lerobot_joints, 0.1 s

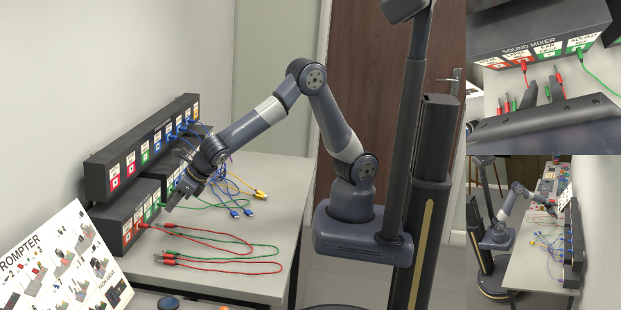R joints -37 40 80 -33 34 55, 578 304 96, 57 5 -82, 9 -100 1, 26. Torso joints 422. Base. Camera 92 1609 758, 21 -92 -34, -97 -24 3
{"j1.pos": -36.8, "j2.pos": 40.2, "j3.pos": 79.9, "j4.pos": -33.1, "j5.pos": 33.7, "j6.pos": 54.9, "grip.pos": 24, "t1.pos": 421.9, "forward.pos": 0.0, "left.pos": 0.0, "turn_left.pos": 0.0}

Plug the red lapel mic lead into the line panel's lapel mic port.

{"j1.pos": -33.4, "j2.pos": 40.3, "j3.pos": 86.1, "j4.pos": -35.4, "j5.pos": 25.5, "j6.pos": 54.3, "grip.pos": 24, "t1.pos": 421.9, "forward.pos": 0.0, "left.pos": 0.0, "turn_left.pos": 0.0}
